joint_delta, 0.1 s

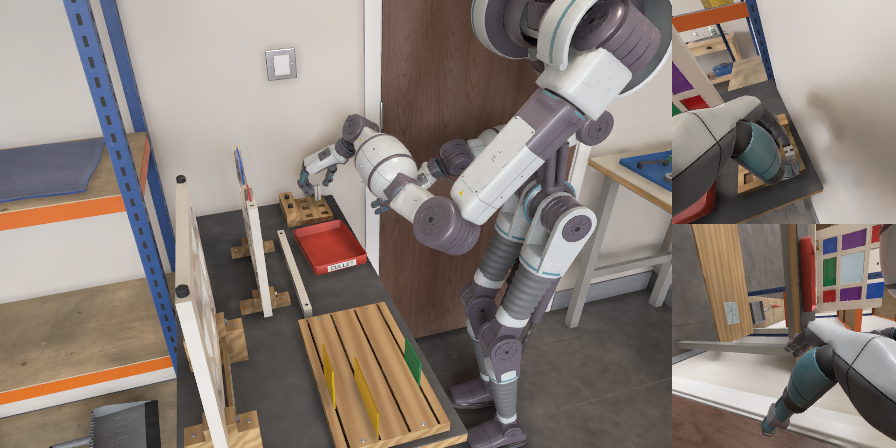R joints -38 6 -5 134 -28 -38 -25, 299 -269 -20, 37 -63 -69, 86 52 -1, 119, tips 21 -14 152, 30 130 154, 6 130 154. L joints 43 3 -71 97 1 -81 90, 542 -296 50, 4 -35 -93, -99 -13 0, 33, tips 31 -31 154, 30 -84 155, 6 -84 155. Torso joints 568. Base. Camera 643 1110 774, -9 -85 -53, -99 13 -4

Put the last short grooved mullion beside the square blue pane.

Rt500500500i500500500m500500500 L501502492492498511509499t500500500m500500500 B500500500
